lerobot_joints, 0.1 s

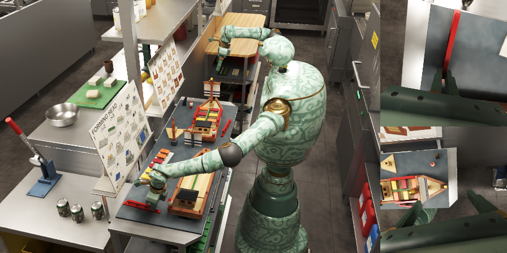R joints 146 77 -126 113 132 -104 55, 427 -400 1179, 25 4 -97, 18 -98 0, 110. L joints 91 66 -110 61 122 -65 7, 514 565 934, 22 -3 -98, -5 -100 2, 9. Torso joints 382. Base. Camera 67 1542 2081, 22 -79 -57, -97 -26 -2
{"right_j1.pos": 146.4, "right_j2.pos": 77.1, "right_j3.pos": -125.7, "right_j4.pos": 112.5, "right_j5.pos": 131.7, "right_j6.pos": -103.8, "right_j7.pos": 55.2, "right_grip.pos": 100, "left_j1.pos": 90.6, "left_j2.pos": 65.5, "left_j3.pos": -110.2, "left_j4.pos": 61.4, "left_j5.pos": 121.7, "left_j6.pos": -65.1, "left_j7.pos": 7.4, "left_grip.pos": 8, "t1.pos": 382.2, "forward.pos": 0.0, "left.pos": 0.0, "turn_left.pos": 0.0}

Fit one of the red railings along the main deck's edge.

{"right_j1.pos": 146.5, "right_j2.pos": 77.3, "right_j3.pos": -125.7, "right_j4.pos": 112.7, "right_j5.pos": 131.8, "right_j6.pos": -104.0, "right_j7.pos": 55.3, "right_grip.pos": 100, "left_j1.pos": 90.3, "left_j2.pos": 64.4, "left_j3.pos": -105.9, "left_j4.pos": 60.9, "left_j5.pos": 125.0, "left_j6.pos": -68.6, "left_j7.pos": -5.9, "left_grip.pos": 0, "t1.pos": 382.2, "forward.pos": 0.0, "left.pos": 0.1, "turn_left.pos": 0.0}
